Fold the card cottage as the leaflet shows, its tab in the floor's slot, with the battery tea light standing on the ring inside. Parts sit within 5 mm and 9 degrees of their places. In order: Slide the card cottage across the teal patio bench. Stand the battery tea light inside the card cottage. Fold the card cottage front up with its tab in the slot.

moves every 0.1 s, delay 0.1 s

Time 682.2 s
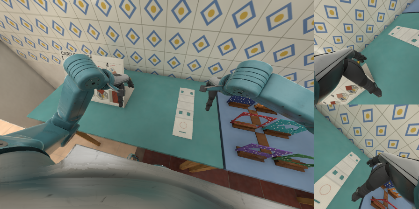C554 R557591328500600500523500597096t515488623i521606624m504606625e614559270 L465591332500600500477500403096t515512623i521394624m504394625e411593289 E514555

hold
Lm500502500
Li498500500m500519499
Li496500500m500544485
Li495500500m501554462
Lm502540457
Li498500500m502517470
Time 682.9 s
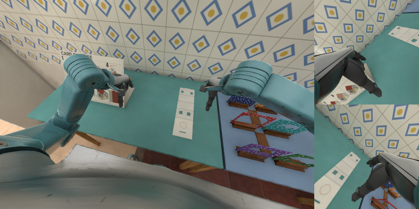C554 R557591328500600500523500597096t515488623i521606624m504606625e614559270 L465591332500600500477500403073t515512623i516395624m505452591e411593289 E514555

Lm501504488
Lm500501494
Li500501500m500500495
Rt500506501i500494501m500494500 L506503501501503500500t500494501i500506501e497498500
Rt500511501i500489501m500488500 L516508502502508499500t500489501i500511501e493496501
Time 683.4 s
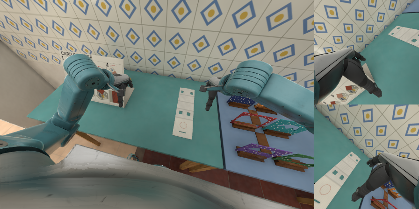C554 R557591328500600500523500597096t515490624i521604625m504605625e614559270 L466592332500600501475501403069t515511623i516397624m506456575e411593289 E514555

Rt500511501i500488501m500488500 L527515504502515498500t500488501i500514498e495498500
Rt500512500i500489500m500488500 L538521506502522497500t500490499i500514492e503503498
Rt500506501i500497500m500499500 L544524507503525497500t500490493i500513484
Rt501520500i500489500m500494500 L546526507502526497500t500488486i501511486
Rt500503500i500498500m500496500 L545528506501526496500t501489484i501509491
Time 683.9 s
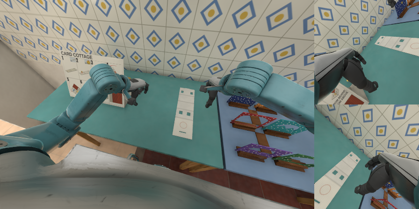C554 R556591328500600500523500597067t515508625i521588626m504591625e614559270 L486603335504600503441505419037t516491618i516421610m506456574e413594289 E514555

Rt500512499i500492500m500494500 L544530507500526496500t500490489i500503497
Rt499493500i500503500m500499500 L542532506497526496500t500495495i500503500
Rt500494500 L540534506494526496500t500497498i500502500
L538534505492525495500i500501500
L536533503490524495500t501495499i501504499m500500499
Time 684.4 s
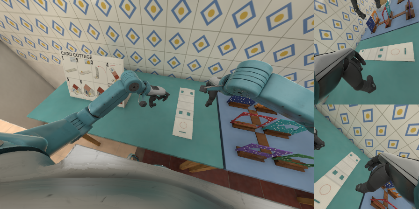C554 R557591328500600500523500597065t515508625i521587626m504587625e614559270 L508620338510599492411505454025t516481606i516427608m506456574e424595294 E514555

L537530502493524496500t500498500i500501500m500500501
L542525501498525497500t500497500i500504499m500500499
L547521500503525499500t500501500i500498500m500500501
L550517500509525501500t500501500
L548515501512523503500
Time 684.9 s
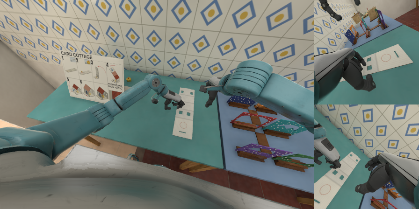C554 R556591328500600500523500597066t515507625i521587626m504587625e614559270 L530633339506599486400506499022t516479606i517428607m506456575e448590303 E514555

L544516501512521503500
L533516501510515502500
L518514500506509502500e523487502
L507509501503504501500e509492502
Le502497501
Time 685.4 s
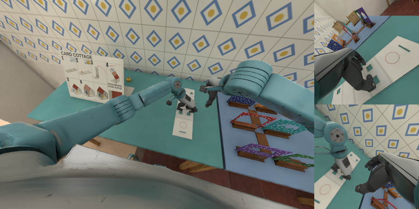C554 R556591328500600500523500597066t515507625i521587626m504587625e614559270 L545640340500600499403500523023t516479606i517427607m506456575e467582306 E514555

hold
hold
hold
L500509500
L500517501e506497500
L501518501e506495500
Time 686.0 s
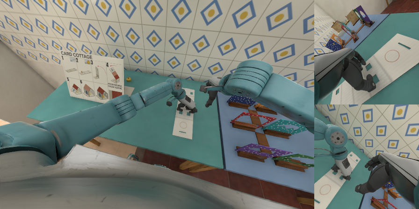C554 R557591328500600500523500597066t515507625i521587626m504587625e614559270 L545644340500600499403500524023t516479606i517427607m506456575e468581305 E514555

L500514502501499500500e505496500
L500510500e504498499
L500506500e503498500
L500505500
hold
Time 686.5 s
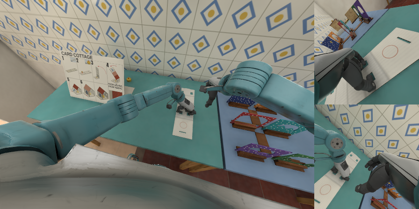C554 R557591328500600500523500597066t515507625i521587626m504587625e614559270 L545648341500600500403500523023t517480606i517427607m506456575e470580306 E514555

Li499500501
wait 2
L499503500500498500500t500495500i500504501
L499503500499496500500
L498503500499496500500i501504500
Li500504501
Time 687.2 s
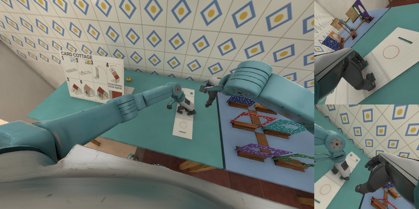C554 R557591328500600500523500597066t515507625i521587626m504587625e614559270 L546648340500600500402500519017t517476606i517431607m506456575e469581306 E514555

Lt500503501i500504501
Li500504501
Lt500503500i500505500
Li500505500
L497503499500498500500i500505500e493501503
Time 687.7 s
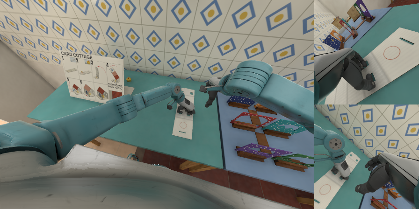C554 R557591328500600500523500597066t515507625i521587626m504587625e614559270 L545648340500600500402500518016t516477606i518437607m506456575e469581306 E514555

L496503498500495501500e486503504
L493503497500490501500t500499500i500501500m500500499e479508503
L491503495500485501500t501496500i501502499m500500498e474511500
L489504492500483501500t501495499i501503498m500500497
L487504489500482500500i501505498m500500497
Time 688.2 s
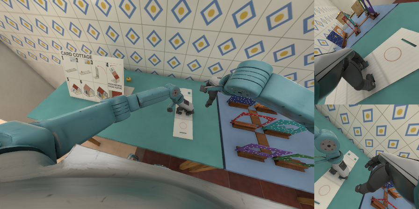C554 R556591328500600500523500597066t515507625i521587626m504587625e614559270 L543648339500600500400500501014t516476606i518438608m506456573e458584307 E514555

L485504487499482500500t501496499m500500497
L484504487499482501500i501508498m500500497
L483504486500482501500i501508497m500500497
L481505486500482501500
L480505486499482500500m500500497
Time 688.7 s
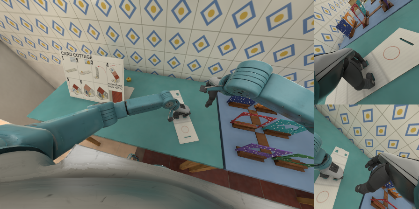C554 R557591328500600500523500597066t515507625i521587626m504587625e614559270 L536648332500600501405501470013t517474607i518436608m506456568e444592302 E514555

L478505486499482500500
L477505485500481501500m500500497
L475505485500481501500
L474505485500481501500t499498498m500499497
L472504485499481501500
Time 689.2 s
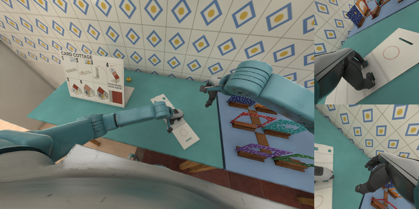C554 R556591328500600500523500597066t515507625i521587626m504587625e614559270 L526648325501600501420501440013t517474607i518436608m506456565e434599291 E514555

L470504485499482501500
L469504485500482501500
L468504485500481501500
L467504484500481501500
L465504484500481501500
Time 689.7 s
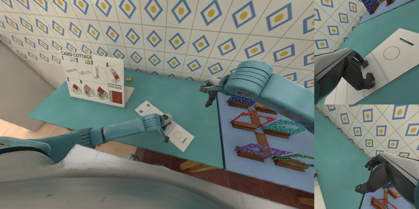C554 R556591328500600500523500597066t515507625i521587626m504587625e614559270 L511648317501600500443501418014t517474607i518436608m506455563e424604278 E514555

L463504485499481501500
L461504485499482501500
L459504485500482502500
L458504484500481502500
L457504485500481501500
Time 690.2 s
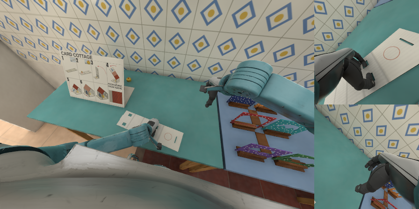C554 R556591328500600500523500597066t515507625i521587626m504587625e614559270 L492648309501600501473501404014t517474607i518436608m506455563e413605264 E514555

L457504486499482501500
L459504487499484501500e475489481
L468504490500488501500e480490487
L478504493500492501500
L488504497
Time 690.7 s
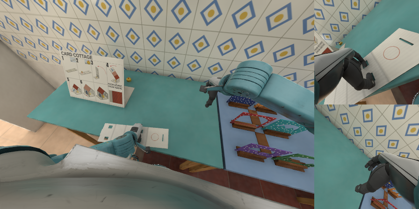C554 R557591328500600500523500597066t515507625i521587626m504587625e614559270 L474648303501600501499501400014t517475607i518436608m506455563e402600255 E514555

hold
hold
L497503500t499498499i501506498
L497501500t499499500i500502500
L497499500t500501500i500499500
L498495500t500502500
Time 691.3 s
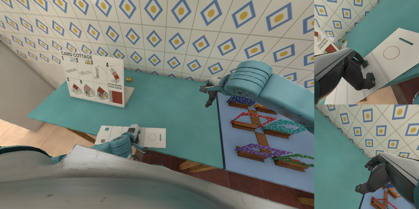C554 R557591328500600500523500597066t515507625i521587626m504587625e614559270 L472648302500600500501500400014t517475607i518436608m506455563e402600255 E514555

L499488503t500503500i500497500
L501481507t499506500i499492500m500501504
L504476515t499506500i498491500m500502507
L506474523t499503499m500502507
L506476523m500500506
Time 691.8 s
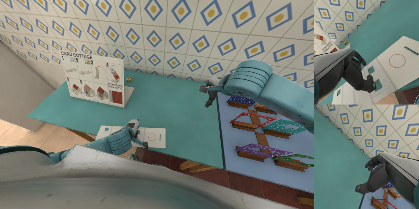C554 R557591328500600500523500597066t515507625i521587626m504587625e614559270 L473638308500600500501500400024t516482607i516427608m506457569e404601260 E514555

L505481518t500499500m500499505
L502489510
hold
L500500500
hold
hold
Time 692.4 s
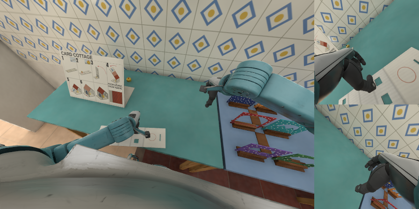C554 R556591328500600500523500597066t515507625i521587626m504587625e614559270 L474632313500600500501500400024t516481607i516426608m506456574e407602264 E514555

B500501502
B501502507
B502505515
B503508523
B504510531
B504512539
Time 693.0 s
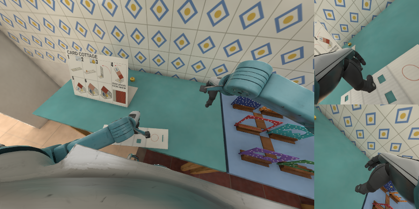C554 R556591328500600500523500597066t515507625i521587626m504587625e613559272 L474633313500600500501500400024t516481607i516426608m506456574e406602263 E514555

B505515546
B506517552
B507519557
B507521563
B507523568
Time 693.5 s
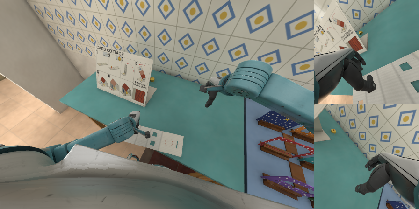C554 R556591328500600500523500597066t515507625i521587626m504587625e612559273 L474633313500600500501500400024t516481607i516426608m506456574e405602263 E514555

B507524572
B508525575
B508525578
B508526580
B508527581
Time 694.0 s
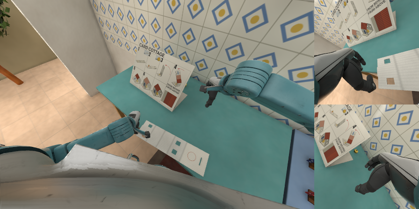C554 R556591328500600500523500597066t515507625i521587626m504587625e611559274 L474633313500600500501500400024t516481607i516426608m506456574e404602262 E514555

B509527581
B509527581
B508526580
B508525578
B508525575
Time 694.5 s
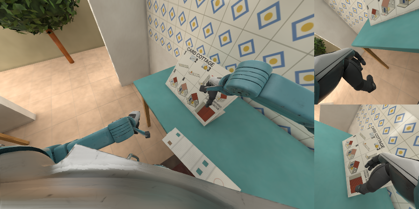C554 R557591328500600500523500597066t515507625i521587626m504587625e611559274 L474633313500600500501500400024t516481607i516426608m506456574e405602262 E514555

B507524571
B507522566
B507520561
B506518556
B506516551
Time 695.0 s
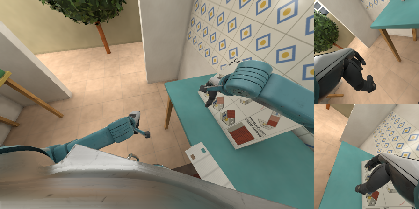C554 R557591328500600500523500597066t515507625i521587626m504587625e612559272 L474633313500600500501500400024t516481607i516426608m506456574e405602263 E514555

B505514544
B504512536
B503510529
B503507522
B502504514
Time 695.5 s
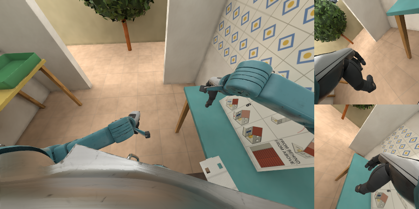C554 R557591328500600500523500597066t515507625i521587626m504587625e614559271 L474633313500600500501500400024t516481607i516426608m506456574e407602264 E514555

hold
hold
hold
hold
hold
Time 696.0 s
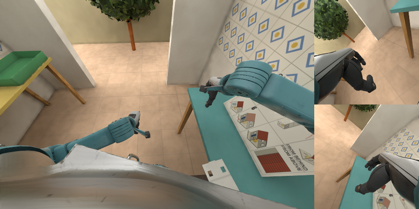C554 R556591328500600500523500597066t515507625i521587626m504587625e614559270 L474633313500600500501500400024t516481607i516426608m506456574e407602264 E514555

R500502500e498508500 L500502500e503505494
R500509500e494526500 L500508500e510517482
R500518500e490543500 L500517500e516529472
R500524501e489550500 L500523500e519533468
R500524501e488549500 L500525500500500500500e521532469
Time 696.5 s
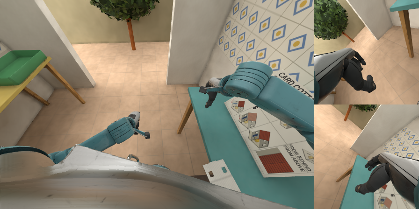C554 R556592327500600500523500597066t515507625i521587626m504587625e610570268 L474633312500600500501500400024t516481607i516426608m506456574e413607253 E514555

R500521500e487546501 L500522500e522529471
R500515499e487540503 L500515500e524526473
Re487528502 Le523515476
hold
hold
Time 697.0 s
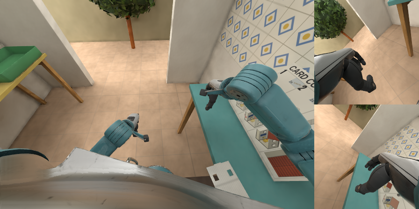C554 R555591324500600500523500597066t515507625i521587626m504587625e604578266 L473632309501600500501500400024t516481607i516426608m506456574e423609238 E514555

hold
hold
E498500
E486496
E461490
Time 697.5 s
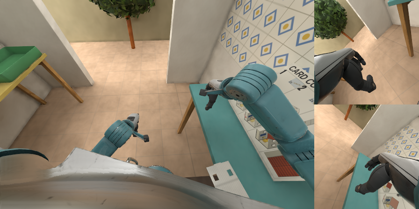C554 R555591324500600500523500597066t515507625i521587626m504587625e604578267 L473632309500600500502500400024t516481607i516426608m506456574e422609238 E514555

E430482
E399474
E374467
E356462
E347460
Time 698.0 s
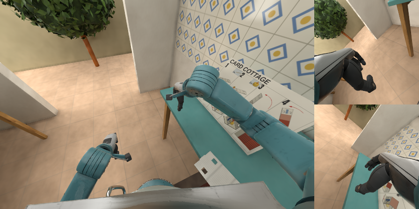C547 R508593337500600500476500597066t515507625i521587626m504587625e578580308 L442634287500600500547500412024t516481607i516426608m506456574e430611200 E487547

E348460
E358463
E378468
E405476
E439484
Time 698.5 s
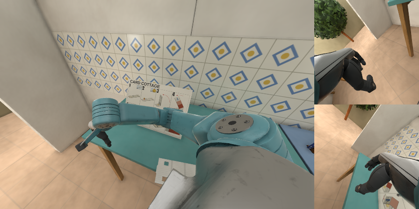C536 R433597311500600500415500553066t515507625i521587626m504587625e504584338 L422638228500600500595500470024t516481607i516426608m506456574e474614157 E442536

hold
hold
hold
hold
hold
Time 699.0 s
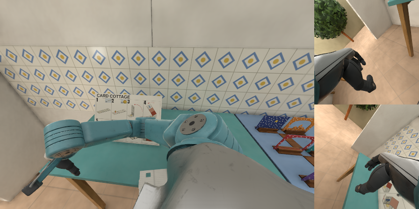C533 R422597299500600500408500539066t515507625i521587626m504587625e487585337 L423639215500600500599500485024t516481607i516426608m506456574e485615154 E433534

hold
R500499501
R501497508496499501500
R503495517492498501500
R508490530488496502500
R511484542486495503500
R515479548487494504500
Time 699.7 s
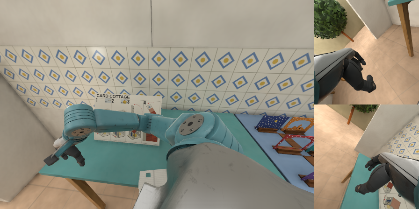C533 R425593310498599484406503533066t515507625i521587626m504587625e500583345 L423639215500600500599500485024t516481607i516426608m506456574e485615154 E433534

R516477548491493504500
R518476547494493504500
R519476546497494504500
R520477546499494504500
R521477545501494503500e526484509
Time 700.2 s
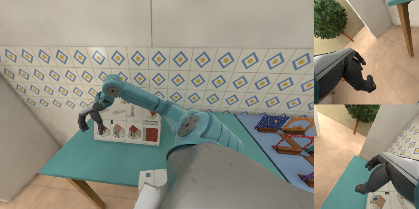C533 R434580335493596474402499521066t515507625i521587626m504587625e521574355 L423639215500600500599500485024t516481607i516426608m506456574e485615154 E433534

R522477544502494503500
R522478544504494503500 L500500500
R524479544505494504500
R525480544506494504500
R526481544507495503500
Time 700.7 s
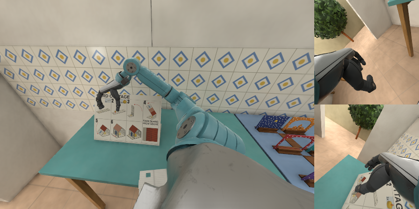C533 R446568359489597479401491510066t515507625i521587626m504587625e533566358 L424639215500600500599500485024t516481607i516426608m506456574e485615154 E433534

R526482544508495503500
R528485543509495503500
R529488543510496503500
R530491543511496503500
R531494543511496503500
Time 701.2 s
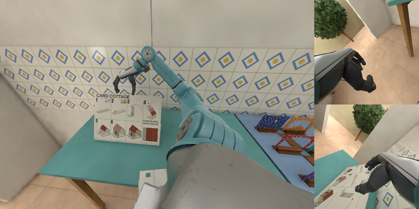C533 R461561383483598494401483499066t515507625i521587626m504587625e539561358 L424639215500600500599500485024t516481607i516426608m506456574e486615154 E433534

R532499543512496502500
R532506542512497502500
R532514540512498501500
R531522537511499501500
R528532532509499500500
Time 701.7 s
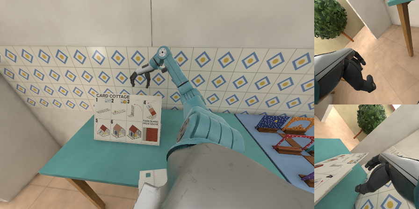C533 R477565406478597513403479490066t515507625i521588626m504587625e542564357 L424639215500600500599500485024t516481607i516426608m506456574e486615154 E433534

R524540526508500499500
R520547520506501498500
R517550516504502497500
R513552511502503497500
R510553507501503497500
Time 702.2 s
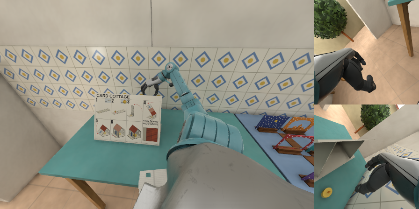C533 R488589417480595522402482490066t515507625i521588626m504587625e543576352 L424639215500600500599500485024t516481607i516426608m506456574e485615154 E433534

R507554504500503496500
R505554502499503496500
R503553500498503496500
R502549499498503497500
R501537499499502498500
